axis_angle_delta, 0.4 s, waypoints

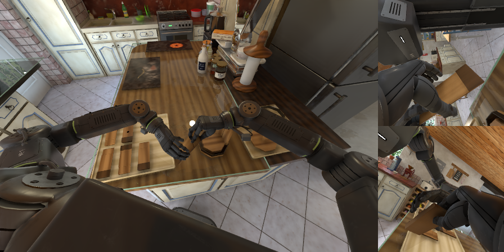R 362 81 221, -42 49 -76, -25 74 62, 3, tips 12 30 105, 21 44 106, 6 47 105, -9 34 49, -18 34 44. L 334 116 182, 27 -75 -60, 88 45 -17, 68, tips 12 2 104, 18 -80 105, 3 -79 105, -10 -80 102, -23 -79 90. Base. Head 18 52. Camera 125 24 611, 58 19 -79, 31 -95 0

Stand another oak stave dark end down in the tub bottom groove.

right position: 2.2 -0.2 -0.3; rotation: -0.78 -0.10 -0.62 10.2; gripper: 0.0; thumb: 0.2 1.3 -0.4; index: -0.3 -0.7 -0.3; middle: -0.1 -0.5 -0.3; ring: 0.0 0.1 -0.1; little: 0.0 0.1 -0.1
left position: -0.9 4.6 0.9; rotation: 0.47 0.56 0.68 10.5; gripper: 6.9; thumb: 0.0 0.0 0.0; index: 0.0 0.1 0.0; middle: 0.0 0.0 0.0; ring: 0.0 0.0 0.0; little: 0.0 0.0 0.0
base: 0.0 0.0 0.0
head: -0.1 -0.1
